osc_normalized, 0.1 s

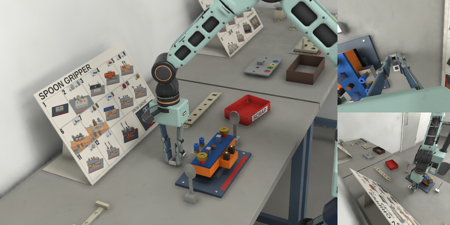R 543 60 30, -1 0 -100, 98 -19 -1, 23. Base. Camera 122 1139 814, 32 -82 -48, -94 -32 -8

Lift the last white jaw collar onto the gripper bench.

[-0.003, 0.003, -0.005, 0.000, 0.000, 0.000, 0.77, 0.000, 0.000, 0.000]
